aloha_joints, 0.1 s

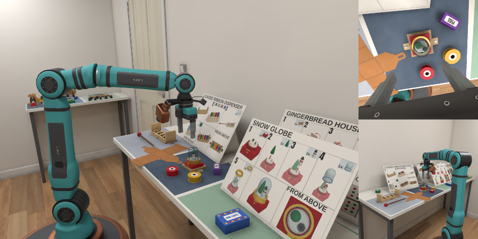R joints 53 -3 100 0 83 149, 402 -453 988, -1 0 -100, -37 -93 0, 90. Camera -527 -1125 1366, 77 59 -26, 60 -80 -4
[0.924, -0.049, 1.743, -0.003, 1.450, 2.600, 0.82]

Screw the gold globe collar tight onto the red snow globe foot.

[0.924, -0.073, 1.753, -0.003, 1.466, 2.599, 0.82]
